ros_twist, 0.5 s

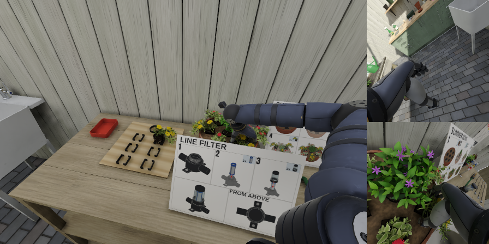R 429 -551 122, 6 5 -100, -24 -97 -6, 62, tips 15 6 124, 21 85 125, 4 81 125, -12 81 122, -29 81 109. L 371 640 355, 2 -2 -100, -63 -78 1, 85, tips 15 3 124, 21 -97 125, 4 -97 125, -13 -97 122, -28 -97 106. Base. Head -32 37. Camera 123 -46 646, 67 -42 -61, -53 -85 0

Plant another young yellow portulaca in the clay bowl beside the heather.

right_twist: {linear: {x: 0.000, y: 0.000, z: 0.000}, angular: {x: 0.00, y: 0.00, z: 0.00}}
right_gripper: {position: 0.075}
right_thumb: {thumb_x: 0.000, thumb_y: -0.007, thumb_z: 0.000}
right_index: {index_x: -0.002, index_y: 0.013, index_z: 0.001}
right_middle: {middle_x: 0.000, middle_y: 0.017, middle_z: 0.000}
right_ring: {ring_x: 0.000, ring_y: 0.021, ring_z: 0.000}
right_little: {little_x: 0.002, little_y: 0.023, little_z: -0.002}
left_twist: {linear: {x: 0.000, y: 0.000, z: 0.000}, angular: {x: 0.00, y: 0.00, z: 0.00}}
left_gripper: {position: 0.085}
left_thumb: {thumb_x: 0.000, thumb_y: 0.000, thumb_z: 0.000}
left_index: {index_x: 0.000, index_y: 0.000, index_z: 0.000}
left_middle: {middle_x: 0.000, middle_y: 0.000, middle_z: 0.000}
left_ring: {ring_x: 0.000, ring_y: 0.000, ring_z: 0.000}
left_little: {little_x: 0.000, little_y: 0.000, little_z: 0.000}
cmd_vel: {linear: {x: 0.000, y: 0.000}, angular: {z: 0.000}}
head: {pan: 0.00, tilt: 0.00}
